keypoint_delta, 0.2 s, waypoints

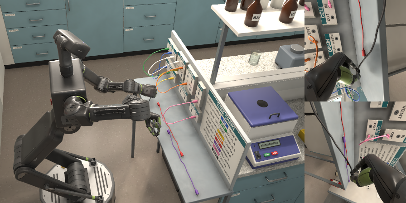R 113 1280 1212, 30 59 -74, 92 1 38, 2, tips 15 34 124, 16 57 126, 6 45 63, -10 43 56, -22 42 51. L 95 1318 1590, 25 60 76, -95 1 31, 2, tips 15 -34 124, 16 -57 126, 7 -45 63, -10 -43 56, -22 -42 51. Base. Camera 1373, 5 66 75, 100 -7 0

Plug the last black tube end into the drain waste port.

R480494501539501516528501519t502513496i503486495m500499501r500500500l500500500 L470494486504499499496499502t502486495i502514494m500501501r500501500l501501500 B500500500
